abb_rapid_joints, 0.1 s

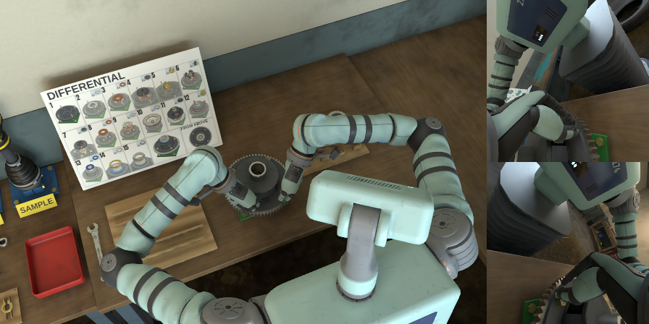R joints 78 48 -56 112 134 -87 -37, 402 -26 94, 12 12 -99, -70 71 0, 4, tips 14 27 106, 13 49 106, 5 37 63. L joints 66 50 -40 113 139 -104 -34, 408 80 93, 12 -12 -99, 71 70 0, 0, tips 12 -30 104, 14 -46 105, 6 -36 63. Torso joints 167. Base. Camera -86 269 1180, 49 -18 -85, -37 -93 -1
T_ROB_R: MoveAbsJ [78.3,48.3,-55.6,112.2,133.8,-87.1,-37.3], vmax, fine, tool0;
T_ROB_R: g_MoveTo 3.6;
T_ROB_R: Set_thumb [14.0,26.9,105.6];
T_ROB_R: Set_index [13.1,49.2,106.0];
T_ROB_R: Set_middle [4.9,37.0,62.6];
T_ROB_L: MoveAbsJ [65.9,49.5,-40.4,113.4,138.6,-103.6,-34.3], vmax, fine, tool0;
T_ROB_L: g_MoveTo 0.0;
T_ROB_L: Set_thumb [12.4,-30.1,104.5];
T_ROB_L: Set_index [13.8,-45.5,104.6];
T_ROB_L: Set_middle [5.5,-36.3,62.6];
Set_torso [166.6];
Set_base [0.0,0.0,0.0];

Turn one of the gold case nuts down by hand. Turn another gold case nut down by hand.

T_ROB_R: MoveAbsJ [77.4,50.6,-54.5,109.5,137.1,-89.5,-41.3], vmax, fine, tool0;
T_ROB_R: g_MoveTo 0.0;
T_ROB_R: Set_thumb [11.7,32.7,103.7];
T_ROB_R: Set_index [13.2,48.3,104.8];
T_ROB_R: Set_middle [4.9,36.9,63.1];
T_ROB_L: MoveAbsJ [66.8,48.1,-41.2,112.7,137.9,-103.2,-33.8], vmax, fine, tool0;
T_ROB_L: Set_thumb [12.0,-30.1,104.3];
T_ROB_L: Set_index [13.8,-47.6,104.8];
T_ROB_L: Set_middle [5.5,-36.2,62.7];
Set_base [-0.2,0.1,0.0];
